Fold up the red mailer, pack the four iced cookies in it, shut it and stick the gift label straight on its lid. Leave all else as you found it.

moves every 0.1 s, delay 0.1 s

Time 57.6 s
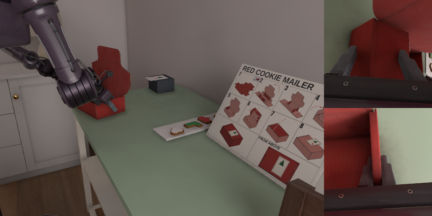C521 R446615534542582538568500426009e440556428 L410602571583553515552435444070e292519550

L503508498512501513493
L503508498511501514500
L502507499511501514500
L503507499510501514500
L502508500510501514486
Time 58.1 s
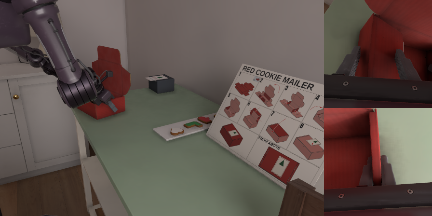C521 R446615534542582538568500426009e440556428 L411606571569567527563463432058e297521551

L501508501510501514500e517505506
L501508500510501514497
R501503500502499498500 L501509501510500515500
L499508503509500514490
L495505506508500513491
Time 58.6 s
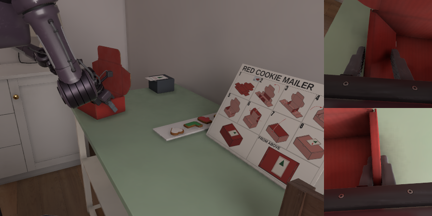C521 R446615534542582538567500426009e440557428 L412610571550577540568495427043e305524553

L494504507507500512500
L493503509508499512500
L495501508506499509466
L495501507
R501503498
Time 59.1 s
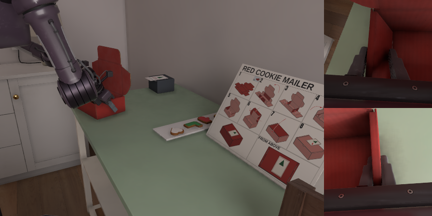C521 R446615534542582538568500426009e440557429 L409611574533580551566519427035e311526554

hold
hold
L496502505503498502500
L499504501501498501500
L500505500497498497500
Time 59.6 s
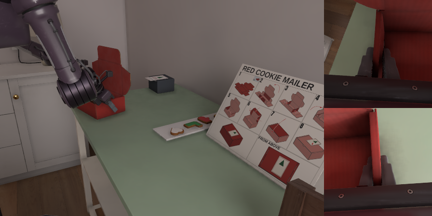C521 R446615534542582538568500426009e440557429 L409611575535580549566517427015e310526554

L500505499495498495500
L501505499494498494500
L501504499496498496500e499498500
L501504499499498499500
hold
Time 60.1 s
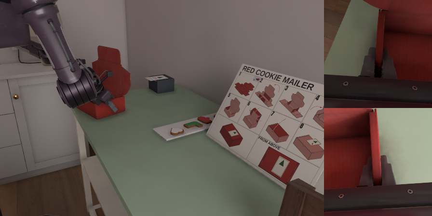C521 R446615534542582538568500426009e440556429 L409611575543581539567500426009e306524553

hold
L501508499500499500508
L501511499
L500515499
L500518500
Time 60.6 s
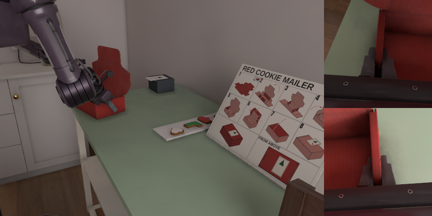C521 R446615534542582538567500426009e440556429 L409611575543581540567500426008e307524553

L500520500500499500508
L500515499
L499510498500499499508
hold
hold
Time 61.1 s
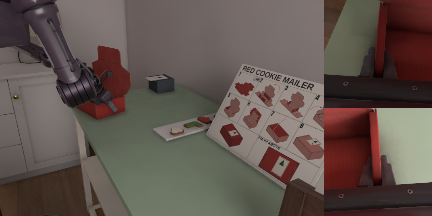C521 R446615534542582538567500426009e440556429 L409615575542582539568500426010e308526553

Re506499500
R501503499e518495502
Re528489505
Re531486506
Re530485508
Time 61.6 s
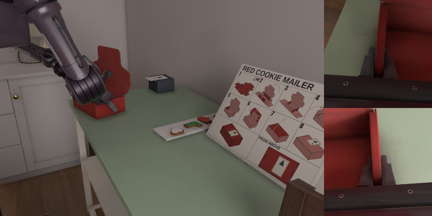C521 R446615534542582538567500426009e446554430 L409615575542582539568500426010e308526553

Re528484509
Re526483511
Re524483513
Re522483515
Re521482517
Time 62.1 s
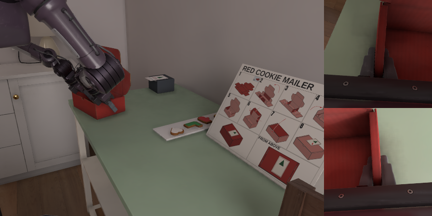C521 R446615534542582538567500426009e459547434 L409615575542582539568500426010e308526553

Re519481519
Re517480520
Re515479522
Re513478524
Re512478526
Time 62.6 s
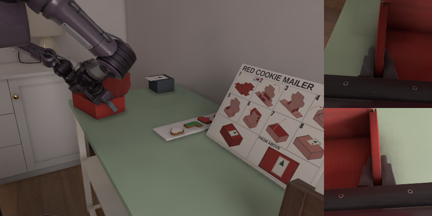C521 R446615534542582538567500426009e467539442 L409615575542582539568500426010e308526553

Re510476528
Re507475530
Re505473532
Re501472533
Re499475528
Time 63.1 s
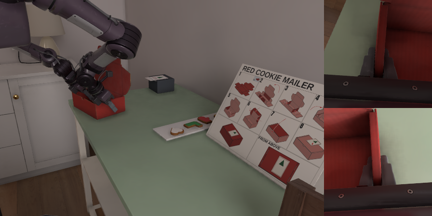C521 R446615534542582538567500426009e471528455 L409615575542582539568500426010e308526553

hold
hold
R501497499 L500499499501500499490
R504492499 L502492499
R517492497e511497486 L516491497501499498500
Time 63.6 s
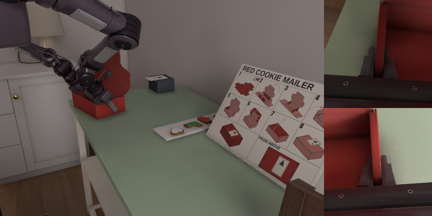C521 R447615534543581539568500427009e471521461 L409615575542582539568500426010e308526553

R530496494e516497477 L530495495
R538500493500499501500 L538497493501499500500
R539501494 L538498494501498500500
R538500495 L538499495e536510498
R537500495499499500500 L537499496e537508497
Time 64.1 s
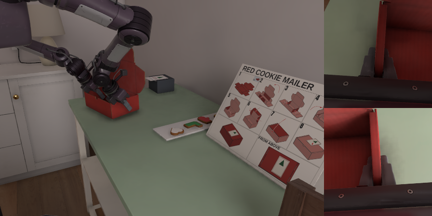C521 R465613532543581541569500428009e480517452 L427613572542581540569500427009e320531552

R537500495 L536498495501498499500e537508495
R537500494 L536498494
R538500494500499500500 L537498494
R539500495e506490492 L537498495501498499500
R538500495499499500500e505490495 L537499495
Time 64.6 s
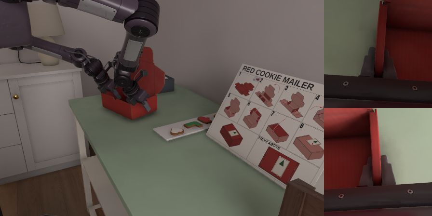C521 R486613530542581542570500429009e485510445 L448613569541581541570500429009e339535549

R535499496 L534499496
R520500496 L520499497
R505499498
L497498500500499499500
hold
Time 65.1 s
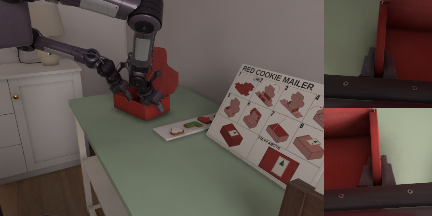C521 R499614528542581542571500430009e487507442 L460613567541581541571500429009e353535544

hold
hold
hold
R499500499500500500521 L499499500501499499521
hold
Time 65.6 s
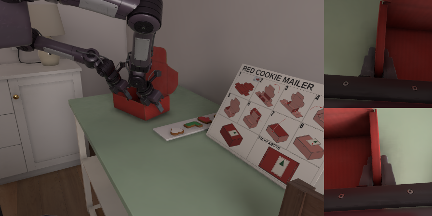C521 R499613529542581542571500430009e487507442 L460613568541581541571500429009e353536544

hold
R499499499
hold
L499500499500500500500
hold
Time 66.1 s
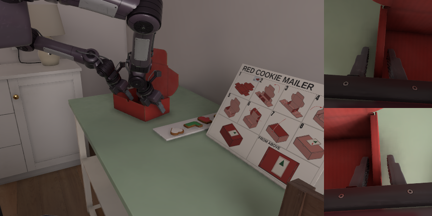C521 R499614528542581542571500430030e487507442 L460613568541581542571500430030e353536544

hold
R497487498 L496486497
R494467494 L492463493499500500500e487496509
R494456488501500502520 L483450491497503499500e477496512
R497458480504500507500 L473452491494507499500e467499510
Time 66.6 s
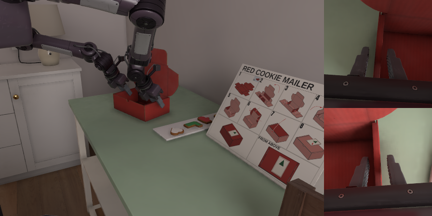C521 R497604527541581542571501430030e489504438 L458603566542581541571499429030e350535546

R501466471505500511500 L462461490492511500500e461500508
R506476461503500514500 L455468488492516500500e457496509
R508485454498501514536 L450476484495520501540e454490509
R509491449491502510500 L447481479499524503540
R508493446486503507500 L446484476502526504540
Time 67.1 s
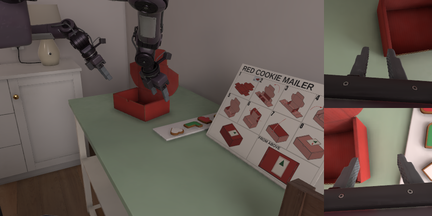C521 R500590507524587543568517429071e492493412 L435584559550585519548492412030e326533552

R507495445483503506500 L445486476503526504540
R508495445482503506500 L445487475503526504540
R508494445483503506500 L445486475503526504540
R506495456487503505500 L457489480502520503540
R503498479 L480495489501510502540
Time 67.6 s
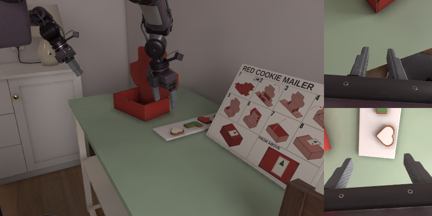C521 R504587477514598515563503422085e489488400 L405576547548588501502500400032e299519553

R501500495497500501500e503496506 L496499497500503501540
L500501500499500500536
hold
hold
hold
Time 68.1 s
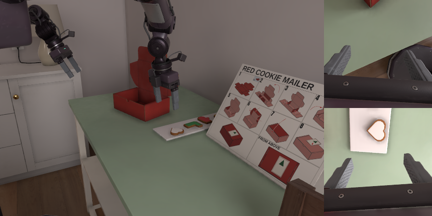C521 R504587475513599511562501422085e489487400 L403576545548588498497500400090e295517553

hold
hold
hold
hold
L499499500
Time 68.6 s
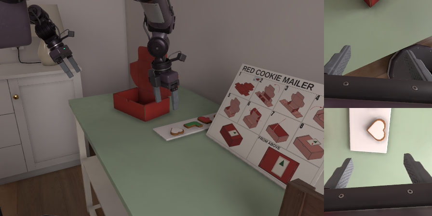C521 R504587475513599511562501422085e489487400 L403576545548588498497500400090e295517553

R498499500 L498499500
hold
hold
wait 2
B498501500
B498502500
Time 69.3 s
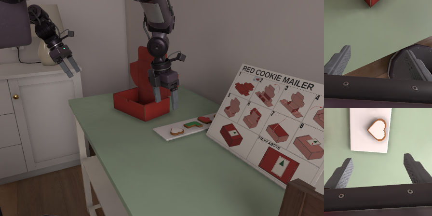C521 R504587475513599511562501422085e489487400 L402576545548588498497500400090e295516553

hold
hold
hold
hold
hold
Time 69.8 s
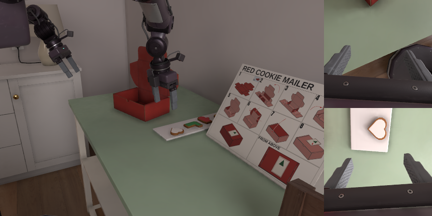C521 R503587475513599511562500422085e488487400 L402576545548588498497500400090e294516552

hold
hold
hold
hold
R499501500 L499501500
R499507499e501508502 L499508499e501509500
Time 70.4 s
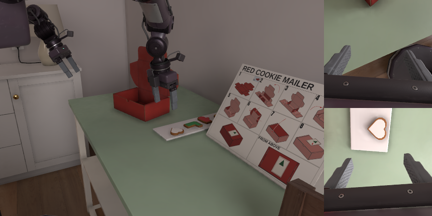C521 R503587475513599511562501422085e488487400 L402576545548588499497500400090e294516552

R499516499e501517502 L499516499e501518500
R499521499e501521502 L499521499e501522500
R499521500e501521503 L499522500e501521500
R499518500e501520502 L499519500e501520501
R499511499e500515501 L499511500e502516501
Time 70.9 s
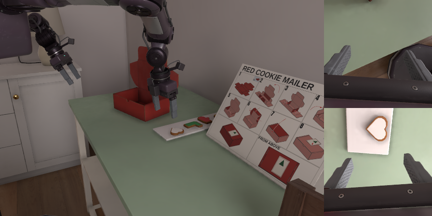C521 R503596475513599511562501422085e488495400 L402585545548588498497500400090e294525552

hold
hold
R499499500 L499499499
hold
hold
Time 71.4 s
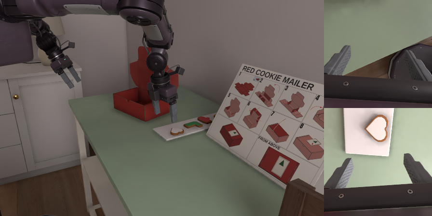C521 R503599475513599511562501422085e488499400 L402588545548588499497500400090e294529552

R511514509500502500497
R521528518500504499500
R521532518500504499500
R516528514500503499497
R508523507501502499500
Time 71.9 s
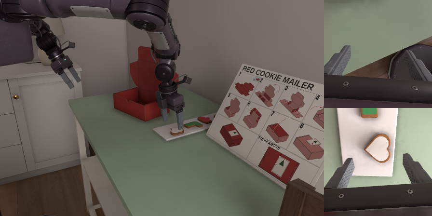C521 R511611481514599510558500419079e491502410 L402588545548588498497500400090e294529552

R502518502501501499497
R500510499
R499503499
hold
R499499500500500500497
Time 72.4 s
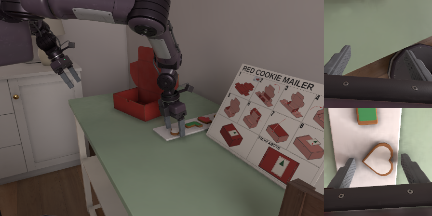C521 R513617482514598510557500418076e491506415 L402588545548588499497500400090e294528552

hold
R499499499500500500497
R499499499
R499499499500500500497
hold
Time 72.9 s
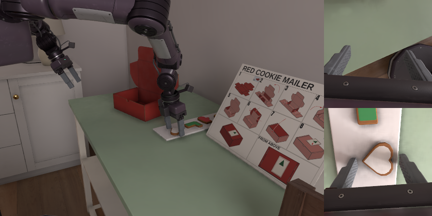C521 R513617482514598510557500418067e491506415 L402588545548588498497500400090e294529552

R499499500500500500497
hold
R499499500500500500497
hold
R500499499500500500497
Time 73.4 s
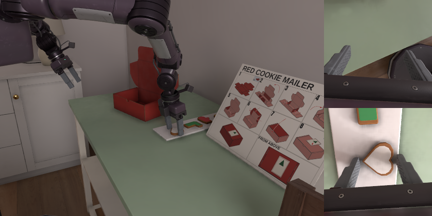C521 R513617482514599510557500418061e491506415 L402588545548588498497500400090e294529552

hold
R499499499500500500497
hold
R499499500500500500497
hold
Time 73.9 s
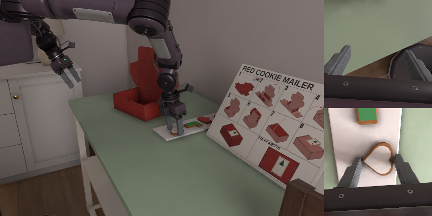C521 R513617482514599510557500418052e491506415 L402588545548588498497500400090e294529552

R499500500500500499497
hold
hold
hold
R498485501
R496472505500499500500e501488498
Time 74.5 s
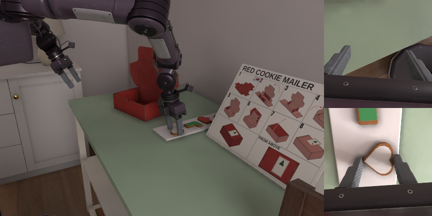C521 R513617482515598510557499418052e491506415 L402588545548588499497500400090e294529552

R488469519501497500500e502487509
R479473532500495500500
R474476540499494500500
R472477544500493500500
R470479545500494500500
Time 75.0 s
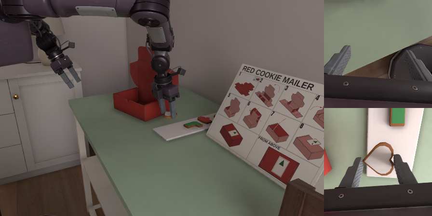C521 R506604493514598511562500421052e492501422 L402588545548588499497500400090e294529552

R468482544500495500500e496494542
R466488542500496500500
R463493541500497500500
R461498541
R460501540e482504546
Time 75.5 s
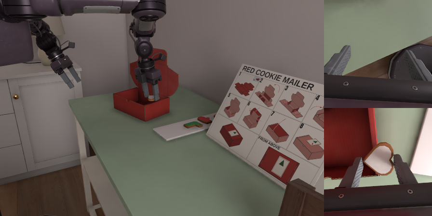C521 R487595520513598512570500428052e489500444 L402588545548588499497500400090e294529552

R459502539e478503546
R460503538
R464510533
R471518527
R483532516
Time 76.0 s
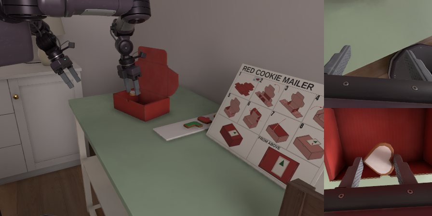C521 R466598542513599512570499428052e477503468 L401588545548588498497500400090e294529552

R494543505
R500539499e488519508
R501528498501500500512
R500514498
R500505498
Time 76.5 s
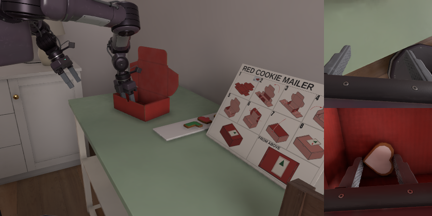C521 R461617547513599512570500428052e469513475 L402588545548588498497500400090e294529552

R501500499
hold
hold
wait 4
R501499497
hold
